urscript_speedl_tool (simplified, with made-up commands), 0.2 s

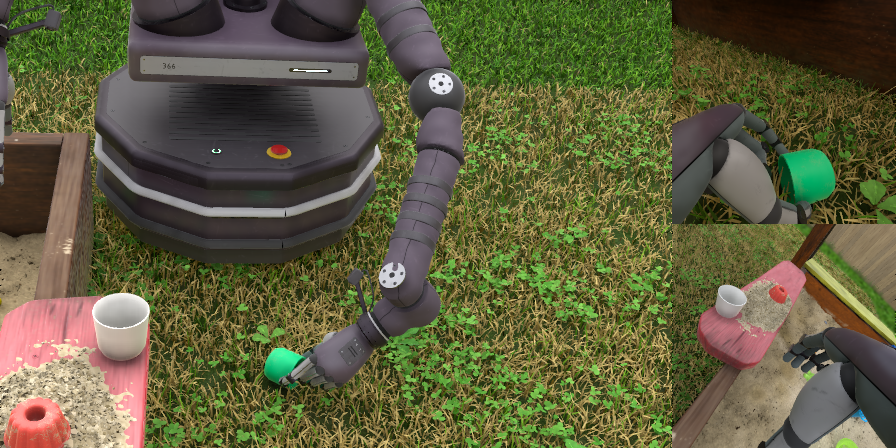R -403 735 1190, 0 100 0, 14 0 -99, 114, tips 15 -24 137, 21 109 141, 4 109 141, -13 110 136, -28 111 118. L 49 1165 1252, -56 77 32, 50 0 87, 34, tips 15 -6 140, 15 -75 140, 7 -35 69, -9 -34 60, -22 -34 55. Camera 1204, 6 56 83, 99 -10 0

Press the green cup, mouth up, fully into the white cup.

right: speedl(in_tool([0.000, 0.000, 0.000, 0.00, 0.00, 0.00]), a=5)
right: rq_move(0)
right: set_thumb([0.000, 0.000, 0.000])
right: set_index([0.000, 0.000, 0.000])
right: set_middle([0.000, 0.000, 0.000])
right: set_ring([0.000, 0.000, 0.000])
right: set_little([0.000, 0.000, 0.000])
left: speedl(in_tool([0.016, -0.001, -0.020, 0.00, 0.00, 0.00]), a=5)
left: rq_move(211)
left: set_thumb([0.000, 0.000, 0.000])
left: set_index([0.000, 0.000, 0.000])
left: set_middle([0.000, -0.003, -0.007])
left: set_ring([0.000, -0.001, -0.005])
left: set_little([0.000, -0.001, -0.005])
